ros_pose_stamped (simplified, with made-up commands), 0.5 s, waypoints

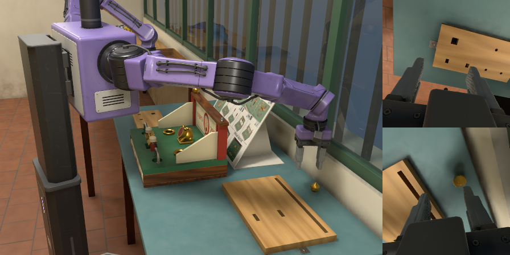R 552 -470 91, -1 1 -100, 86 -50 -1, 53. L 401 369 171, 0 0 -100, -20 -98 0, 69. Base. Camera -299 -1202 653, 47 80 -38, 86 -50 0
right_pose: {position: {x: 0.5517, y: -0.4701, z: 0.0911}, orientation: {x: -0.867, y: -0.499, z: 0.002, w: 0.005}}
right_gripper: {position: 0.0534}
left_pose: {position: {x: 0.4011, y: 0.3694, z: 0.1711}, orientation: {x: 0.995, y: -0.100, z: 0.001, w: 0.001}}
left_gripper: {position: 0.0690}
base: {forward: 0.0000, left: 0.0000, turn_left: 0.000}

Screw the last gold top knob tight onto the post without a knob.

right_pose: {position: {x: 0.5643, y: -0.4879, z: 0.0554}, orientation: {x: -0.850, y: -0.527, z: 0.001, w: 0.001}}
left_pose: {position: {x: 0.4010, y: 0.3696, z: 0.1709}, orientation: {x: 0.995, y: -0.100, z: 0.001, w: 0.001}}
base: {forward: -0.0001, left: 0.0000, turn_left: 0.000}
